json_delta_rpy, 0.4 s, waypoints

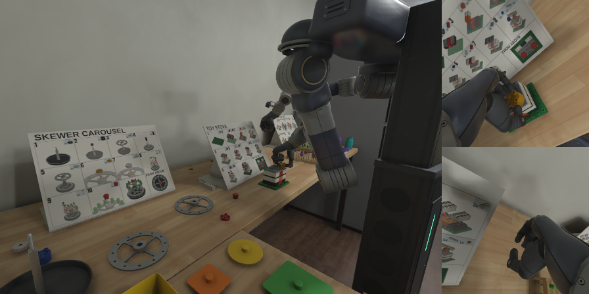R 638 -231 195, 0 0 -100, 100 0 0, 5, tips 18 32 107, 18 62 108, 7 44 74, -10 40 66, -21 39 60. L 355 -65 80, 1 1 -100, -97 -23 -1, 16, tips 17 -25 106, 17 -67 108, 6 -45 63, -10 -43 56, -22 -42 51. Base. Camera -285 678 373, 83 -52 -21, -53 -85 2

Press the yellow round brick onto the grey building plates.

{"right": {"position": {"x": -0.2, "y": 0.0, "z": 0.3}, "rotation": {"roll": -0.1, "pitch": 0.0, "yaw": 0.0}, "thumb": {"thumb_x": 0.0, "thumb_y": -0.2, "thumb_z": 0.0}, "index": {"index_x": -0.1, "index_y": -0.6, "index_z": -0.3}, "middle": {"middle_x": 0.0, "middle_y": 0.1, "middle_z": 0.2}, "ring": {"ring_x": 0.0, "ring_y": 0.0, "ring_z": -0.4}, "little": {"little_x": 0.2, "little_y": 0.0, "little_z": 0.0}}, "left": {"position": {"x": 0.0, "y": 0.4, "z": -1.2}, "rotation": {"roll": 0.1, "pitch": 0.1, "yaw": 0.1}, "grip": 0.23, "thumb": {"thumb_x": -0.2, "thumb_y": 3.5, "thumb_z": -0.1}, "index": {"index_x": -1.1, "index_y": -4.1, "index_z": 0.0}, "middle": {"middle_x": 0.0, "middle_y": 0.2, "middle_z": 0.3}, "ring": {"ring_x": -0.1, "ring_y": -0.3, "ring_z": -0.2}, "little": {"little_x": 0.4, "little_y": 0.3, "little_z": 0.3}}}
